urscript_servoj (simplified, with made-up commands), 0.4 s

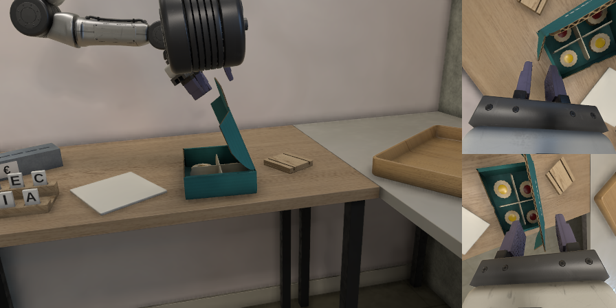R joints -4 31 -74 133 -17 -83 -1, 174 -43 1061, 42 24 -88, 89 -27 36, 50. L joints -41 11 -20 127 1 -53 -36, 192 124 1007, 45 -27 -85, -78 -59 -23, 24. Torso joints 652. Base. Camera -139 -894 1181, 35 88 -32, 92 -39 -4
right: servoj([-0.0639, 0.5373, -1.2926, 2.3226, -0.2893, -1.4418, -0.0091])
right: rq_move(118)
left: servoj([-0.7237, 0.1988, -0.3468, 2.2219, 0.0097, -0.9284, -0.6207])
left: rq_move(191)
set_torso([0.652])
set_base([0.000, 0.000, 0.0000])

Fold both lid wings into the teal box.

right: servoj([-0.2730, 0.6633, -1.1848, 2.3946, -0.4745, -1.3878, 0.3556])
right: rq_move(189)
left: servoj([-0.7226, 0.1997, -0.3459, 2.2212, 0.0104, -0.9282, -0.6208])
